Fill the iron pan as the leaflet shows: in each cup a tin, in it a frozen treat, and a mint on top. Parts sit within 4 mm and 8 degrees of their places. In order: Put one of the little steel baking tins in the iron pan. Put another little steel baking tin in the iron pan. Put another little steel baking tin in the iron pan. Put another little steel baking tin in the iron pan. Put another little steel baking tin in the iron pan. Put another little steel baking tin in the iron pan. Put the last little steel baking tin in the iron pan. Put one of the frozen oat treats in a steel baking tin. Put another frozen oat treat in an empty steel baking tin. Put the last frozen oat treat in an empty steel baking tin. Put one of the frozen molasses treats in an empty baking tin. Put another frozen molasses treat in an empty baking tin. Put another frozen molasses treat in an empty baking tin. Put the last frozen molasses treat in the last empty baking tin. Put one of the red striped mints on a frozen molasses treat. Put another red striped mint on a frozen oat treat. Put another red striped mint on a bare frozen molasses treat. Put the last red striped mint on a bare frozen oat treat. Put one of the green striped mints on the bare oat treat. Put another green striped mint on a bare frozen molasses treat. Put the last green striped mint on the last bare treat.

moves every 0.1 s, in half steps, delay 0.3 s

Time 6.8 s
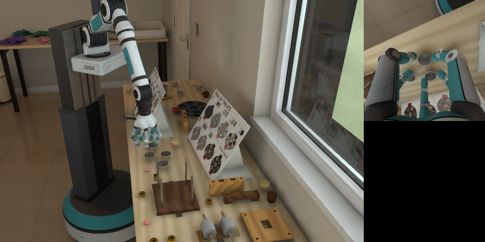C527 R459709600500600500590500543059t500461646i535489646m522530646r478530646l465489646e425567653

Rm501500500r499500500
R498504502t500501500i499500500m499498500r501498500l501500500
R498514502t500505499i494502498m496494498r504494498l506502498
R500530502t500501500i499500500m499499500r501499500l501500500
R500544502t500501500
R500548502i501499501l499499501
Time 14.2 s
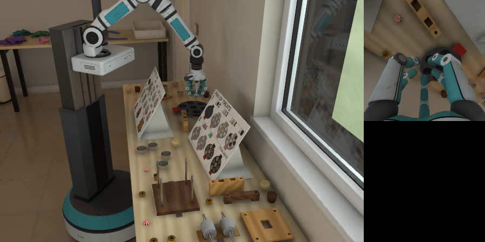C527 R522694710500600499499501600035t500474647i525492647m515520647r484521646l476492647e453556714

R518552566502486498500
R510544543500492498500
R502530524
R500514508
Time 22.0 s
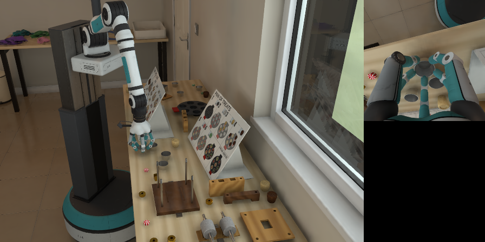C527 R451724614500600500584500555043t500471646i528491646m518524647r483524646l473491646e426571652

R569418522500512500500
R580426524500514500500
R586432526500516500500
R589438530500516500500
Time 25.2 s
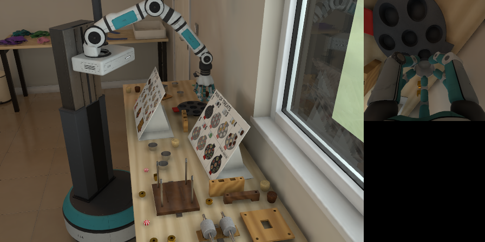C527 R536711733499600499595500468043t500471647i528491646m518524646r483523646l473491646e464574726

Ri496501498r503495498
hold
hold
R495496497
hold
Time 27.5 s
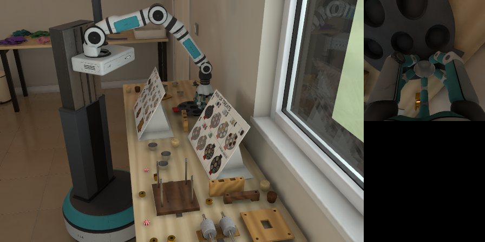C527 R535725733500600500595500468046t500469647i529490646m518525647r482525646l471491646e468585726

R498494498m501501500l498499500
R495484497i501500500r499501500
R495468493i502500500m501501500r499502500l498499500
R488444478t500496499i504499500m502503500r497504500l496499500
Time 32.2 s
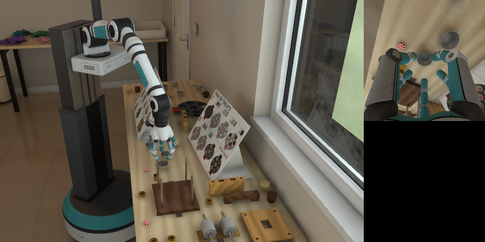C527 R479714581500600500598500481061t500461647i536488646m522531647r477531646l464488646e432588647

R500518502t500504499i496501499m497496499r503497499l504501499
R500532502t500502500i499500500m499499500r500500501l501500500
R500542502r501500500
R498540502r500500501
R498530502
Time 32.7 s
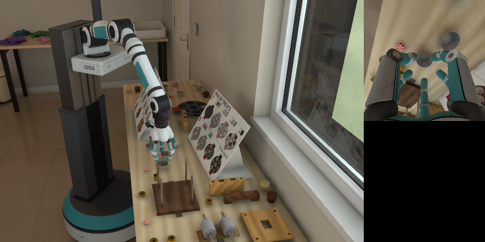C527 R479716581500600500598500481058t500463647i535489646m522530646r478530646l465489646e433590647

R498520502
R500512502t500502500i499500500m499499500r501498500l501500500
R498506502t500505500i496501500m497496500r503496500l504502500
R498502502t500505500i493502500m495493500r503495500l508503500
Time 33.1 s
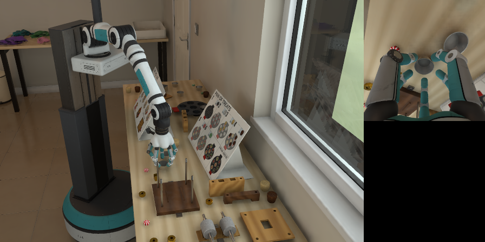C527 R479724581500600500598500481057t500464647i535489646m521529647r478530647l465489646e434597646

Rt500505500i491503500m497496500r503495500l509503500
Rt500505500i496502500m497496500r503495500l504501500
Rt500503500i500501500m500499500r502498500l501500500
Rt500503499i496501498m497495498r503496498l505502498
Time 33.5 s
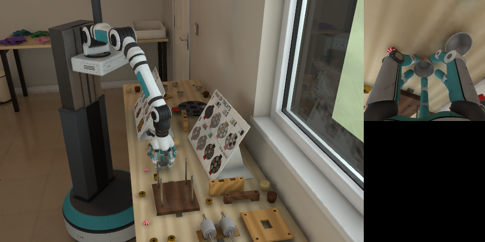C527 R479726581500600500598500481049t500468647i532490646m519526647r481527647l469490646e434598646

R498496502t500503498i493502497m496494497r504495497l507502497
R500484502
R503466506t500503498i494502498
R512442520i495502498l505502498
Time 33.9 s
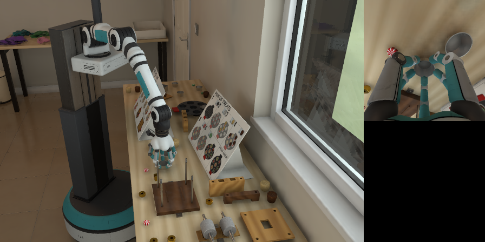C527 R479726581500600500598500481043t500471647i529491646m517524647r483524647l472491647e434598646

R523424534
R537420554500502500500
R546426571502504500500
R550436580502504500500
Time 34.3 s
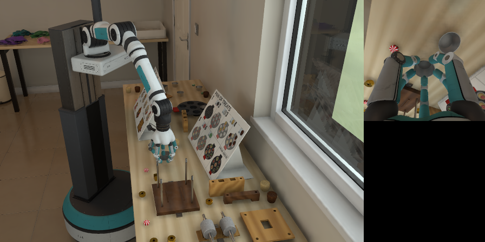C527 R481718583500600500598500481042t500471646i528490646m517524646r483523646l472491646e434592647

R553446586500504500500
R554454590500504500500
R552458592502506500500
R548464595502506500500
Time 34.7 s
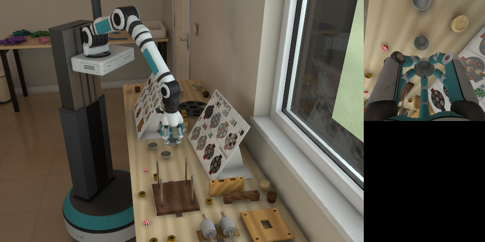C527 R491703598501600500598499479042t500471646i528490646m517524646r483523646l472491646e437577656

R547470599
R542474602500504500500
R534478606500506500500
R527482609502506500500
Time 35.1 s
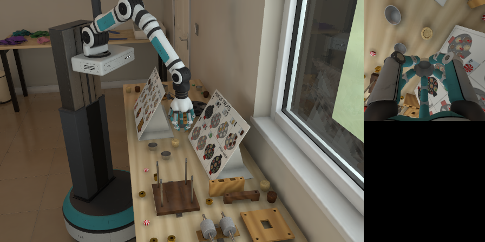C527 R502695618501600500597499475042t500471646i528490646m517524646r483523646l472491646e442567667

R521486610502506500500
R516492609502506500500
R513498612502506500500
R513500612502504500500
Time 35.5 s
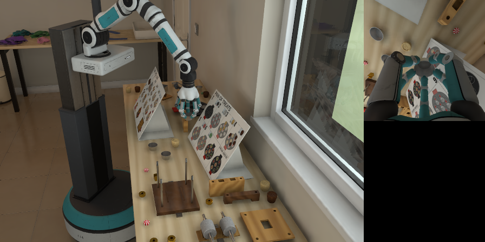C527 R510691641501600499596499471042t500471646i528490646m517524646r483523646l472491646e445560679

R513502612500504500500
R516504609500506500500
R517506611502506500500
R518506608502506500500r502496498
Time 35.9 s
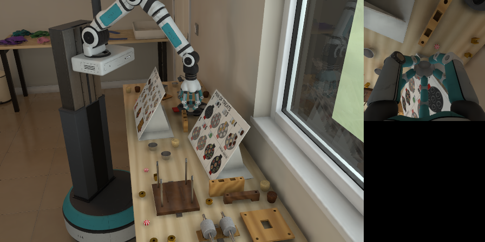C527 R513691665500600500594499467042t500471646i528490646m517524646r483523646l472491646e447555691

R518508608
R520508608502504500500
R522508608502506500500
R522510608502506500500
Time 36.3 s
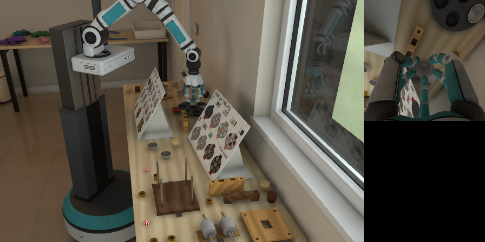C527 R517693689500600499593500463042t500471646i528490646m517524646r483523646l472491646e450554702

R522514608502504500500
R524516607500504500500
R524520607500504500500
R524526605502504498500
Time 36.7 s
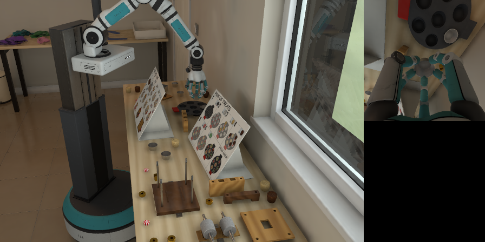C527 R523695712500600500591500460042t500471646i528491646m517524646r483523646l472491646e453556714

R521534600502504498500
R517544590502504500500
R514550577502504500500
R510544551
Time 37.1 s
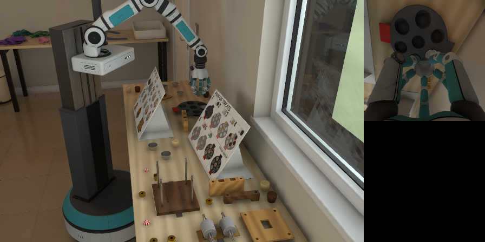C527 R528701735500600499590500457042t500471646i528491646m517524646r483523646l472491646e458563725

R503530528
R500512508
R496502501
hold
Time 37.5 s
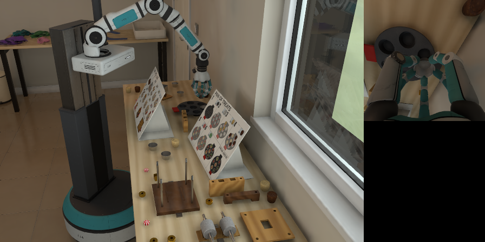C527 R532711749500600500589500455042t500471646i528491646m517524646r483523646l472491646e462573734

hold
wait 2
R497498496
R495498495
hold
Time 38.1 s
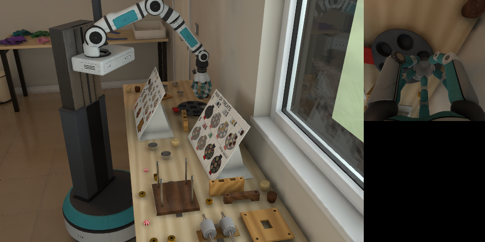C527 R532712750500600500589500455042t500471646i528491646m517524646r483523646l472491646e463575735

hold
hold
R498506498
R498518498
R496532499
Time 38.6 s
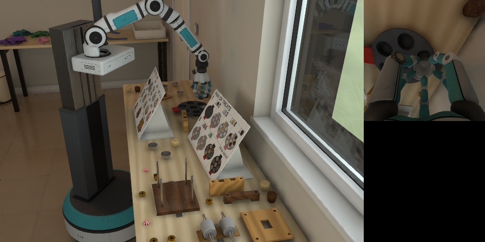C527 R531712750500600500589500455042t500471646i528491646m517524646r483523646l472491646e463574735

R496542499
R496540499
R496530499t500502499i496501498m498496498r502497498l504501498
R498518498t500501500i499500500m499499500r501499500l502500500
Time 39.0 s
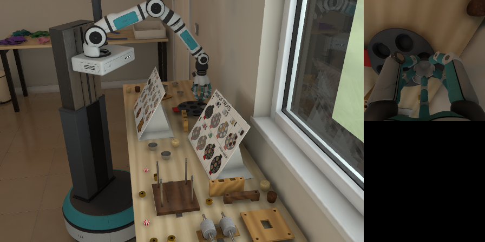C527 R531717750500600500589500455042t500471646i528491646m517524646r483523646l472491646e464577735

R498512498t500499500i501500500m500501500r500501500l499500500
R498504500m500501500
R498502500t500499500i501500500m501501500r499501500l499500500
Rt500499500i501500500l499500500
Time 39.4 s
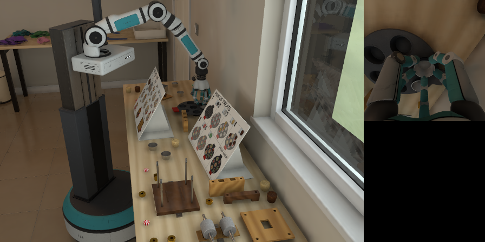C527 R531724749500600500589500455043t500470646i529490646m517524646r482524646l472490647e466583735

Rt500497500i503499500m502502500r498502500l497499500
Rr498502500
Rm502502500r498502500l497499500
R496494499t500498500m501502500r499502500
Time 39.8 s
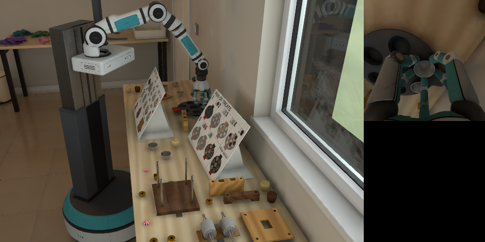C527 R531725750500600500589500455046t500469646i530490646m518525647r481525647l470490647e466584735

R496484501i501500500
R497470505t500498500i502500500m501502500r499502500l498500500
R498448521t500496500i504499500m503503500r498504500l496499500
R498434541500496500500
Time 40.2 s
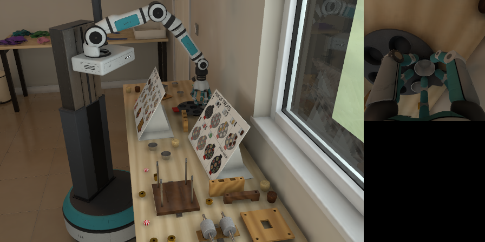C527 R531724750500600500589500455052t500466646i532489646m520528647r480527647l467489647e466583735

R496434566498486500500
R496442584498478500500
R496454596500474500500
R497466600500472502500
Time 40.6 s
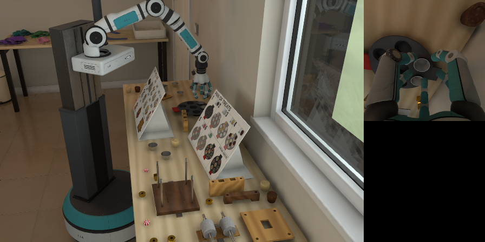C527 R531713756500600500590500457060t500462646i536488646m522530647r478531647l464488647e463577737

R495478603500470502500
R497488604502468500500
R500496606502468500500
R500502606500470500500
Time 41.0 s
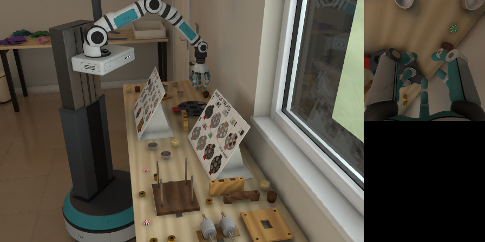C527 R530705777500600499597500475061t500462646i536488646m523531647r478531647l463488647e459574747

R500508606500470500500
R501518602502472500500
R501528591502476500500
R500534577502480498500
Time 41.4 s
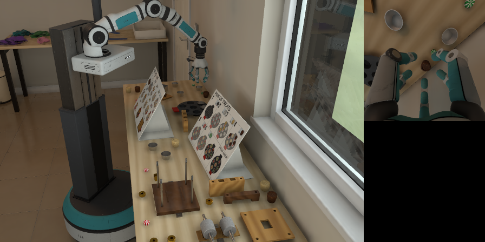C527 R531704800500600499600500498061t500462646i536488646m523531647r478531647l463488647e457582758

R498532553502488498500
R497524529
R498510511
hold
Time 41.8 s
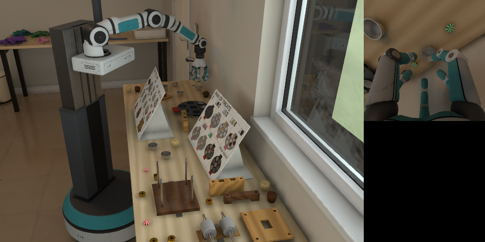C527 R531711818500600499599500515061t500462646i536488646m523531647r478531647l463488647e457598767

R498496498
hold
R498500498t500501500i499500500m499499500r501498500l502501500
R498508498t500502500i497501499m497497499r502497499l504501499
R496518499t500504499i494502498m495495498r504494498l507502498
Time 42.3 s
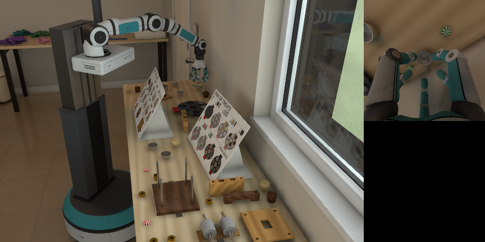C527 R532714821500600500599500516061t500462646i536488646m523531647r478531647l463488647e456604768

R496530499t500499500i501500500m499500500r500499500l501500500
R495540497t500500501i501500501r499501501
R497540496500500500500t500499501m502502501l497499501
R498532498
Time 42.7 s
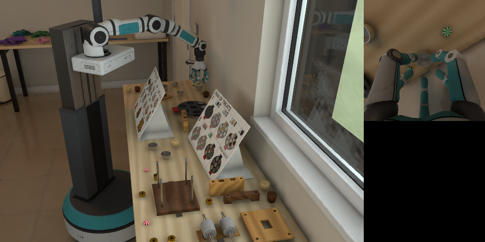C527 R532717821500600500599500516053t500464646i533489645m520528646r480528645l468490646e456606769

R496520499
R496510499t500502500i499500500m499499500r501499500l501501500
R496502499t500506500i495501500m497496500r503496500l505502500
R496502499t500506500i492502500m495493500l508503500
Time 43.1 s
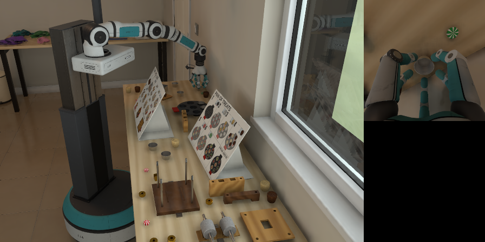C527 R532725821500600500599500516057t500463647i535489647m521529646r479529647l466489646e457615769

Rt500506500i495502500m497496500r503496500l505501500
Rt500505500i495502500m497496500r503496500l505501500
Rt500505500i496502500m499499500r503496500l501500500
Rt500503499i497501499m498497499r502497499l503501499
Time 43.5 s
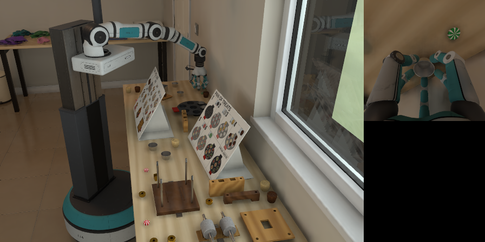C527 R532726821500600500599500516047t500469647i530490647m518525647r481526647l471491647e456617769

Rt500504497i494502497m496494497r504495497l507502497
hold
R497488496t500504498
R495474495i495501498l505502498
R495452485
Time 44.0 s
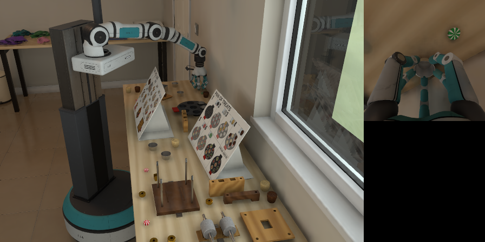C527 R532726821500600500599500516042t500471647i528491646m517524646r482524647l473491646e456617769

R494430467
R491420443
R487428421
R486444403
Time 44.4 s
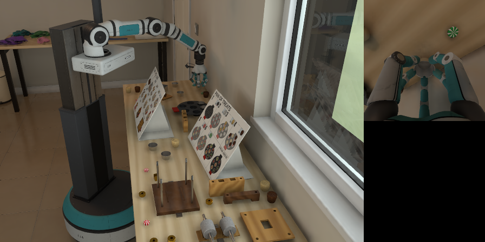C527 R531720819500600500599500516042t500471646i528491646m517523646r483524646l473491646e457610768

R488460392
R487470388
R487478388
R487482388
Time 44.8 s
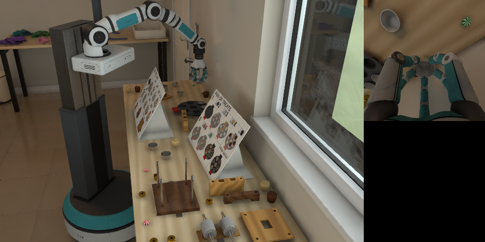C527 R529706801501600500599499516042t500471646i528491646m517523646r483524646l473491646e457586761

R487488386
R486490385
R486492385
R489494386
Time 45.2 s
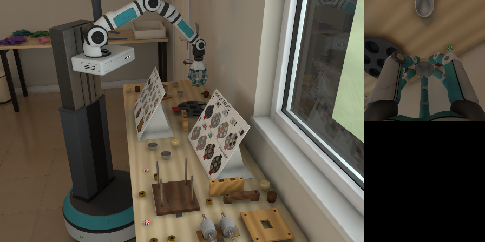C527 R527702777500600500599500516042t500471646i528491646m517523646r483524646l473491646e457572750

R489500388
R491506388
R491512386
R490522392
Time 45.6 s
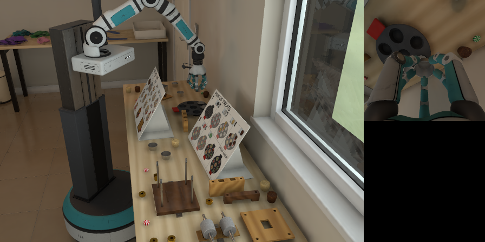C527 R525702753500600500599500516042t500471646i528491646m517523646r483524646l473491646e457565737

R490534404
R492538426
R495532452
R496520476
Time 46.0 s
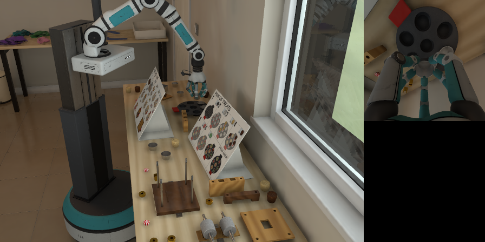C527 R524706730500600500599500516042t500471646i528491646m517523646r483524646l473491646e458564725

hold
hold
hold
R498508498
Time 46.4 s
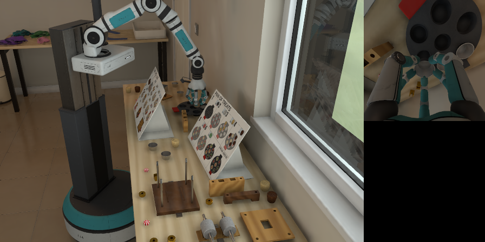C527 R523712721500600500599500516042t500471646i528491646m517523646r483524646l473491646e461568720

R497520496
R497534496
R498540498
R498538498
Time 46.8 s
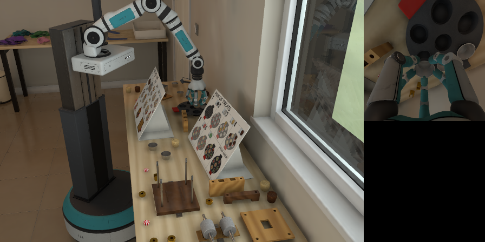C527 R523713721500600500599500516042t500471646i528491646m517523646r483524646l473491646e461568720

R498530498t500503499i496501498m497497498r502497498l504501498
R496520499t500501500i499500500m499499500r501499500l501500500
R498510498t500499500i501500500m500501500r500501500l499500500
R498506498
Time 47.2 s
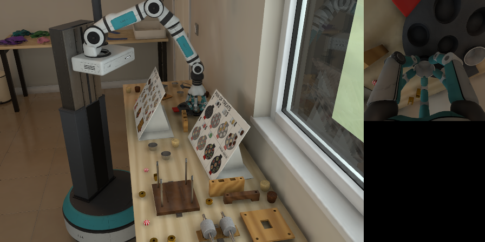C527 R523722721500600500599500516042t500471646i528491646m517523646r483524646l473491646e464574719

Rt500499500i501500500m501501500r500501500l499500500
Rt500499500r499501500
Rt500497500i503499500m502502500r498502500l497499500
Rt500497500m502503500r498503500l497499500
